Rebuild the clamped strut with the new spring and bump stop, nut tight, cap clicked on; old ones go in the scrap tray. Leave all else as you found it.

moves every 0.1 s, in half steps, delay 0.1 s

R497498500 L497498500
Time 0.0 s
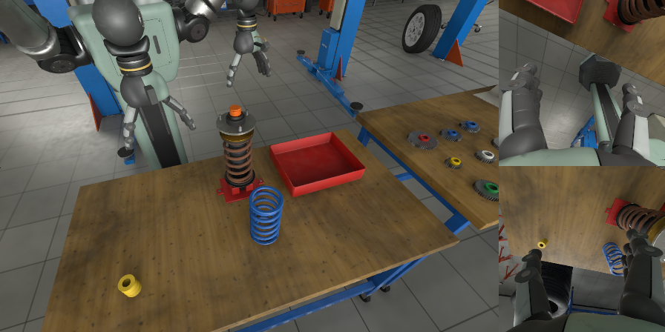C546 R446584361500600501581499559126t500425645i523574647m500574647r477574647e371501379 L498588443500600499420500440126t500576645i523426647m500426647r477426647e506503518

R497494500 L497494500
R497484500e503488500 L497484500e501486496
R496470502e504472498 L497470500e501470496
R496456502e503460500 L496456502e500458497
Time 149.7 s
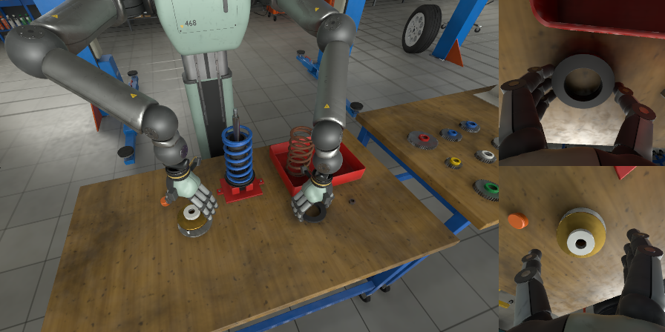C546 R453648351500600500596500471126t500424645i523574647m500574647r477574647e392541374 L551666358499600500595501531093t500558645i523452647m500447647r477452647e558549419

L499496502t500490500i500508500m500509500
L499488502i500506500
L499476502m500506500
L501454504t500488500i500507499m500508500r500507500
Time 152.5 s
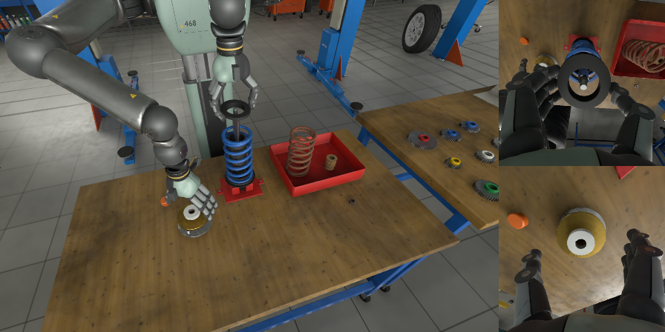C546 R453648351500600500596500471126t500424645i523574647m500574647r477574647e392541374 L489588387499600500595501530076t500551645i523461647m500457647r477462647e549490424

L501530504e498518489
L501512503
L501502503
hold
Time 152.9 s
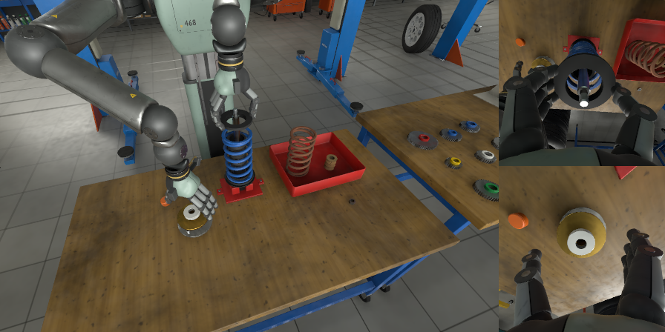C546 R453648351500600500596500471126t500424645i523574647m500574647r477574647e392541374 L489593387499600500595501530083t500555644i523459647m500454647r477459647e549492422

Li500506499
L501500503
L499508502
L499518502
L499528502
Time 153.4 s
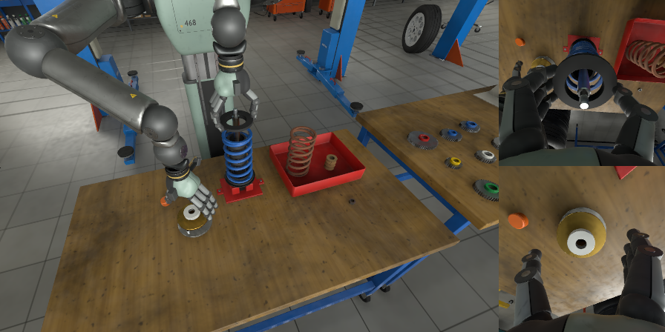C546 R453648351500600500596500471126t500424645i523574647m500574647r477574647e392541374 L488595387499600500595501530087t500557644i523458646m500452647r477457647e549493422

L499534502
L501530503
L501520504
L501508504
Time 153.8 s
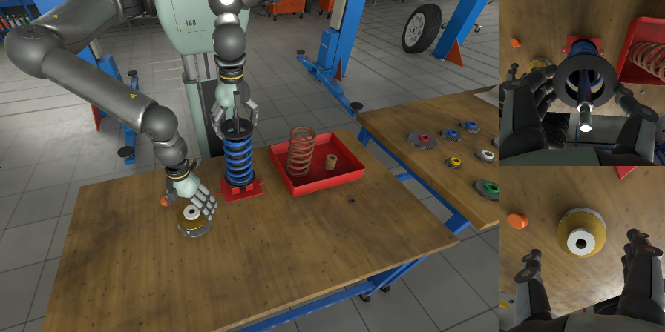C546 R453648351500600500596500471126t500424645i523574647m500574647r477574647e392541374 L488601387499600500595501530090t500558644i523457646m500451647r477456647e548497420

hold
hold
hold
L501496503t500479501m500510499r500510499
L502494501
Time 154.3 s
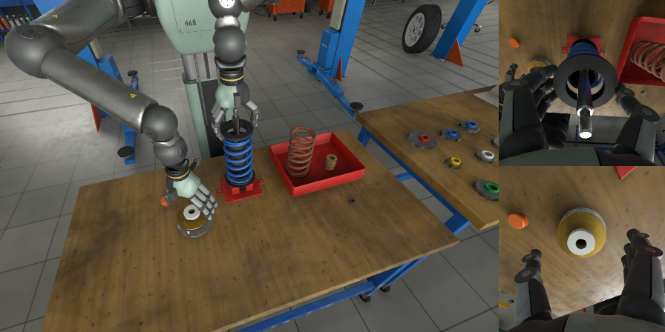C546 R453648351500600500596500471126t500424645i523574647m500574647r477574647e392541374 L488601387499600500595501530093t500560643i523456646m500450647r477455647e548497419

L500494500
L500494500
L500498500
L502502501
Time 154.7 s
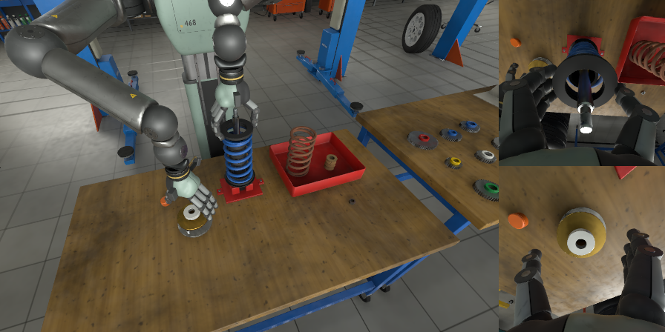C546 R453648351500600500596500471126t500424645i523574647m500574647r477574647e392541374 L488601387499600500595501530094t500560643i523456646m500449646r477454647e548497420

L502506501
L501508503
L501508504
L501508504
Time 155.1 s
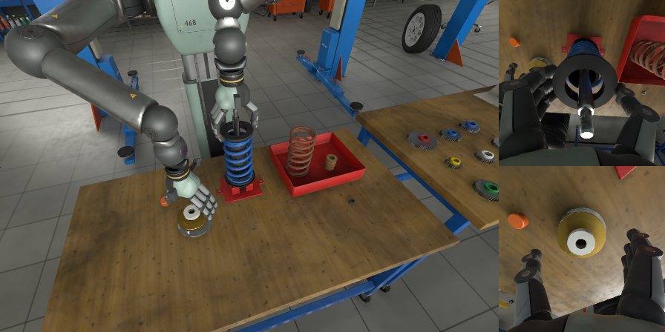C546 R453648351500600500596500471126t500424645i523574647m500574647r477574647e392541374 L488602386499600499595501530094t500560643i523455646m500449646r477454647e548498419

L501508504
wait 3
Lt500489501i500505500m500506500r500506500
Lt500500501i500500501m500500501r500500501
Lt500501500i500499500m500499500r500499500
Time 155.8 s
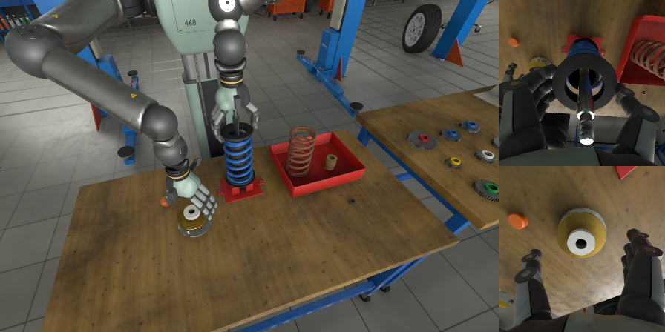C546 R453648351500600500596500471126t500424645i523574647m500574647r477574647e392541374 L488603386499600499595501531094t500561643i523455646m500449646r477453646e548499419

hold
Lt500499500i500499500m500499500r500499500
Lt500501500i500499500m500499500
Lt500504500i500495500m500495500r500495500
Li500489500m500493501r500490500
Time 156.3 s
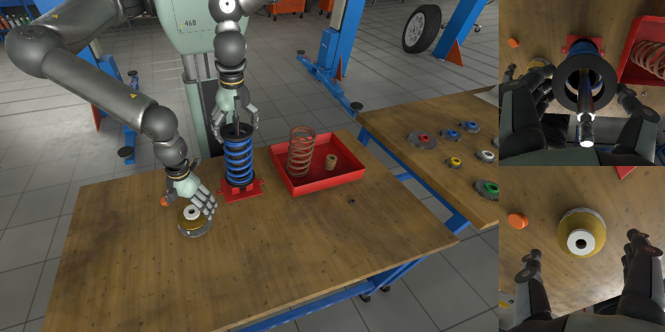C546 R453648351500600500596500471126t500424645i523574647m500574647r477574647e392541374 L488604387499600500595501530098t500563643i523453647m500447646r477452647e548499419

Lt500504501i500486500m500491500r500488500
Lt500504501i500486500m500491500r500487500
Lt500506501i500488500m500490500r500488500
Lt500508501i500489500m500490500r500489500
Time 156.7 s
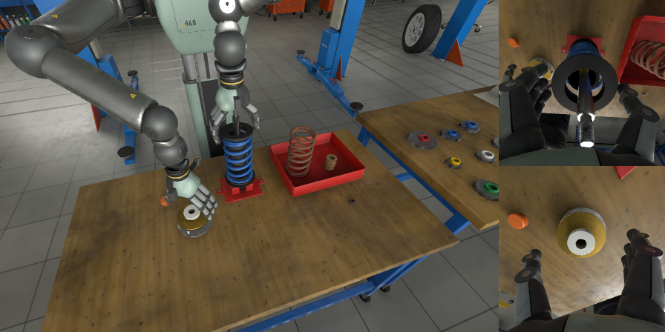C546 R453648351500600500596500471126t500424645i523574647m500574647r477574647e392541374 L488604387499600500595501530113t500568644i523439647m500437646r477439647e548499419

Li500491500m500492500r500491500
hold
Li500498500
L501498503
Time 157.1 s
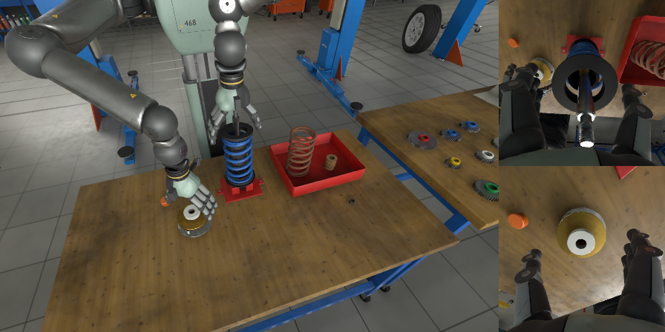C546 R453648351500600500596500471126t500424645i523574647m500574647r477574647e392541374 L488604387499600500595501530126t500575645i523426647m500426646r477426647e548499419

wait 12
L501490503
L501476503e495482507
L502462505501500498500
L502450507
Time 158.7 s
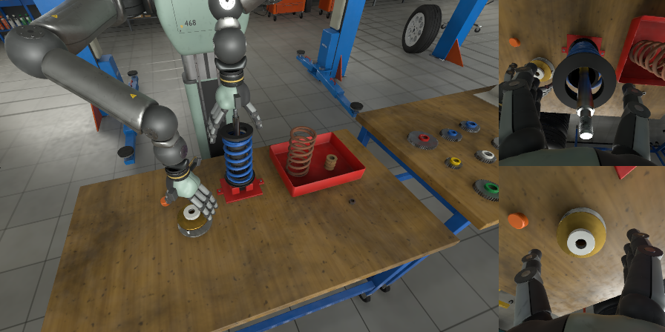C546 R453648351500600500596500471126t500424645i523574647m500574647r477574647e392541374 L488601386499600499595501530126t500576645i523426647m500426646r477426647e548497420

L501452504
L501466503
L503482503
L501492503
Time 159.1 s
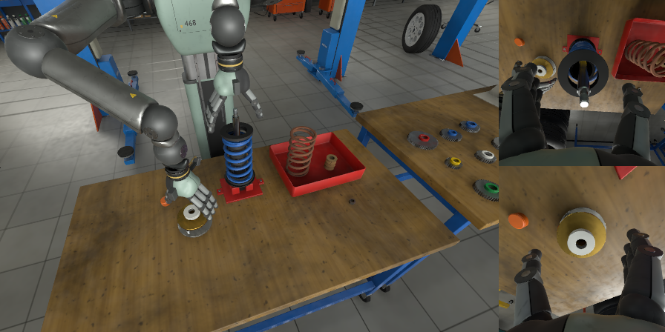C546 R453648351500600500596500471126t500424645i523574647m500574647r477574647e392541374 L489592387500600500595500530126t500576645i523426647m500426646r477426647e548492422

hold
hold
hold
L501498504500512500500
L501500504500528500500
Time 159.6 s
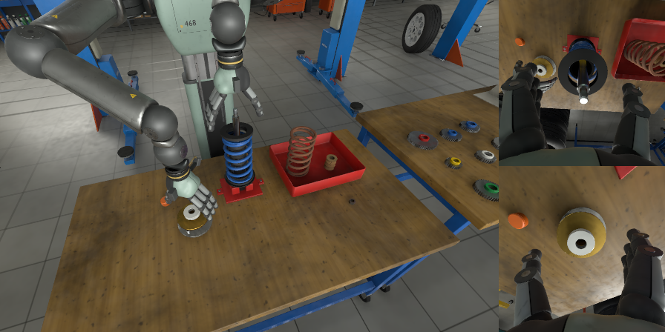C546 R453648351500600500596500471126t500424645i523574647m500574647r477574647e392542374 L489592387500600500596500529126t500576645i523426647m500426646r477426647e548491423

L501500504500552500500
L502502507500574500500e490484505
L502502507500588500500
L502502507500598500500
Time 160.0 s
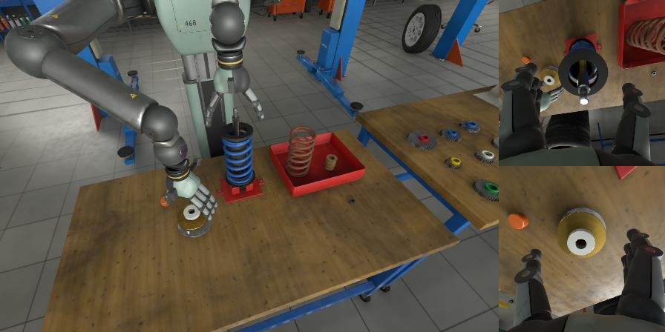C546 R453648351500600500596500471126t500424645i523574647m500574647r477574647e392542374 L489592388500600500600500495126t500576645i523426647m500426646r477426647e547489423

L501502509500602500500e489480507
L503502510499602502500e488480509
L504502508500600500500e487480508
L502502507500598500500
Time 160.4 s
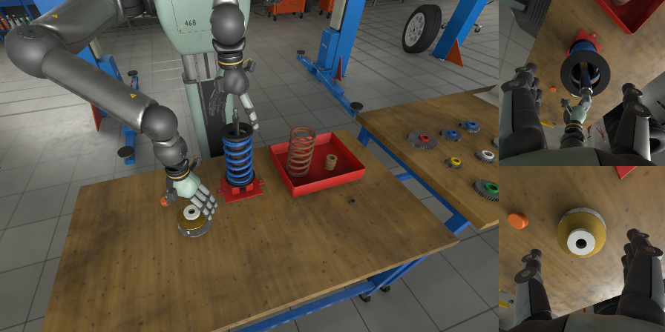C546 R453648351500600500596500471126t500424645i523574647m500574647r477574647e392542374 L489593389500600500563500422126t500576645i523426647m500426646r477426647e544483426

L500502506500580500500
L502506505500558500500
L501522504500532500500e492506493
L501538503500512500500e491518484
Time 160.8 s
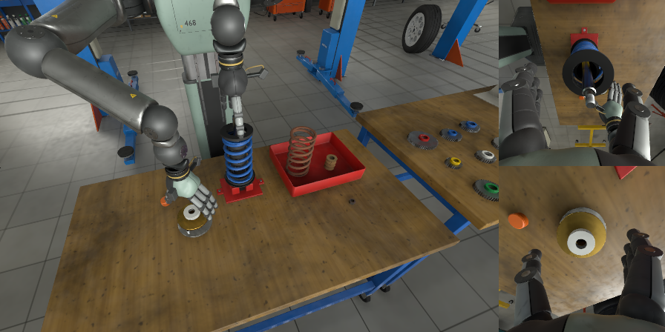C546 R453648351500600500596500471126t500424645i523574647m500574647r477574647e392541374 L489594390500600500517500402126t500576645i523426647m500426646r477426647e542482426

L501540503e493524483
L501530503e498520487
L500516506
hold
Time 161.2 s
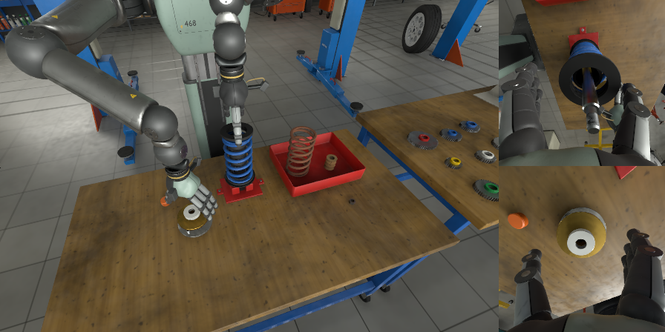C546 R453648351500600500596500471126t500424645i523574647m500574647r477574647e392542374 L489602390501600500512500401126t500576645i523426647m500426646r477426647e541486423

L501498509
L500498511
L501498509
L499498508
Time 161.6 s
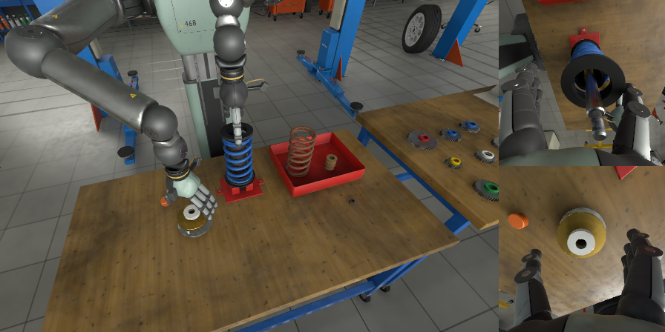C546 R453648351500600500596500471126t500424645i523574647m500574647r477574647e392542374 L489602391501600500512500401126t500576645i523426647m500426646r477426647e541486423

L499498508
L499498508
hold
hold
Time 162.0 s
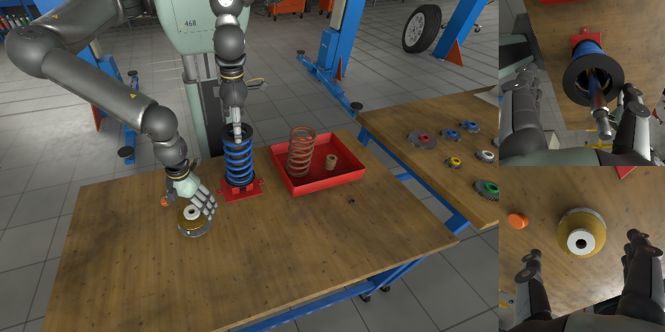C546 R453648351500600500596500471126t500424645i523574647m500574647r477574647e392542374 L489602392500600500512500401126t500576645i523426647m500426646r477426647e541486423

L503496499
L501492496
L501480498
L502470501
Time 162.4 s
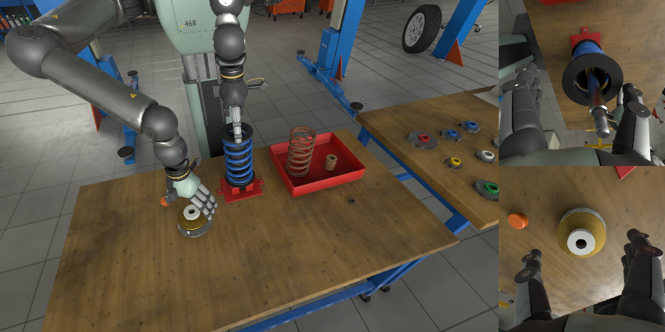C546 R453648351500600500596500471126t500424645i523574647m500574647r477574647e392542374 L489601391500600500512500401126t500576645i523426647m500426646r477426647e541485424

L501464496
L501464492
L499468485
L500476481
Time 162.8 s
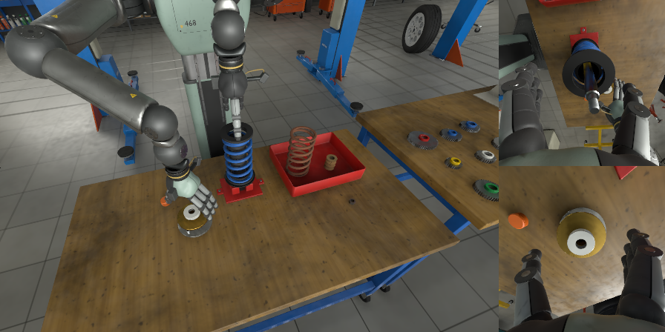C546 R453648351500600500596500471126t500424645i523574647m500574647r477574647e392542374 L489594390500600500512500401126t500576645i523426647m500426646r477426647e542481426

L500486487
hold
hold
hold
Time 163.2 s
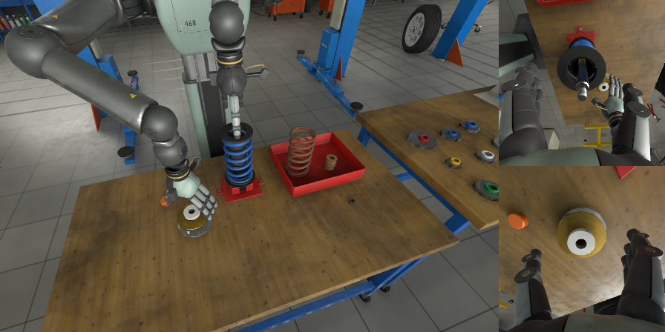C546 R453648351500600500596500471126t500424645i523574647m500574647r477574647e392542374 L489591387500600500512500401126t500576645i523426647m500426646r477426647e541481427

hold
hold
L501500503
hold
L501500503
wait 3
Li500495498r500495498
Li500486493r500486493
Li500486493r500480489
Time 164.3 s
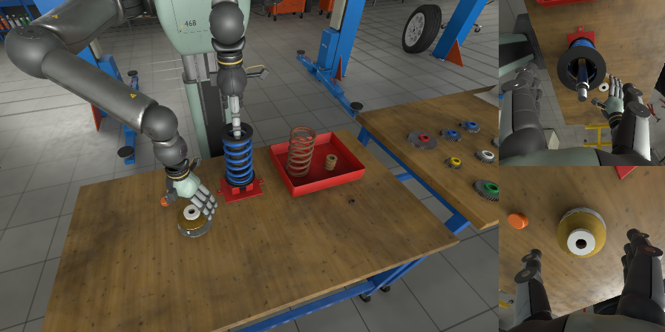C546 R453648351500600500596500471126t500424645i523574647m500574647r477574647e392542374 L489592387501600500512500401126t500576645i523423646m500426646r477424646e541481427

Li500479487r500485491
Li500484489r500487491
Li500488491r500489491
Li500495495
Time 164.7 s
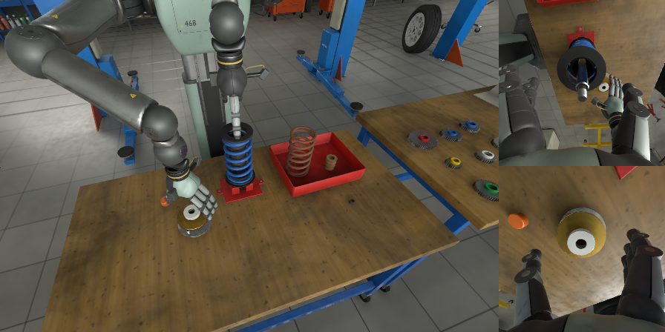C546 R453648351500600500596500471126t500424645i523574647m500574647r477574647e392542374 L489592387501600500512500401126t500576645i523401633m500426646r477404634e541481427

hold
R501500503t500502500i500498500m500498500r500498500 Li500497497
R501510503t500505500i500495500m500495500r500495500 Li500498498
R502526501i500495500m500495500r500495500
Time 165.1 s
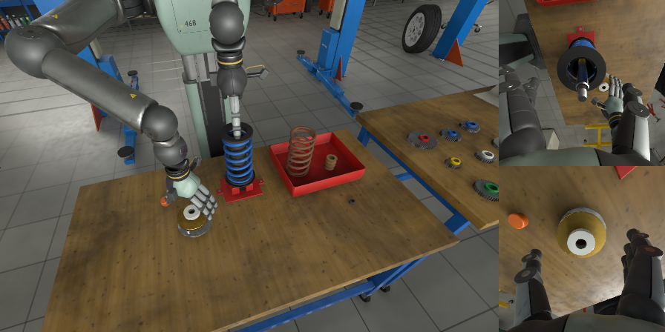C546 R453648351500600500596500471126t500425645i523574647m500574647r477574647e392542374 L489592387501600500512500401126t500576645i523401632m500426646r477398629e541481427

R502544501t500502500i500501500m500501500r500501500
R502556501t500511503i500495502m500495502r500495502
R501548503t500500499i500498500m500499500r500499500 Li500497498
R501532503t500504502i500497501m500498501r500498501
